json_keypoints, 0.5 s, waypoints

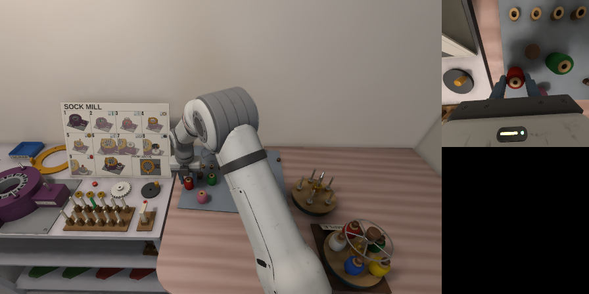R 573 297 49, 0 -1 -100, 0 -100 1, 39. Base. Camera 8 152 721, 76 2 -65, 3 -100 0
{"arm": {"points": [572.9, 297.6, 169.2, 572.4, 326.6, 49.1, 572.7, 267.2, 49.4]}, "base": [0.0, 0.0, 0.000]}

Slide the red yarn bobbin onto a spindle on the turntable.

{"arm": {"points": [576.5, 250.1, 230.5, 576.0, 277.5, 110.4, 576.2, 221.5, 110.7]}}
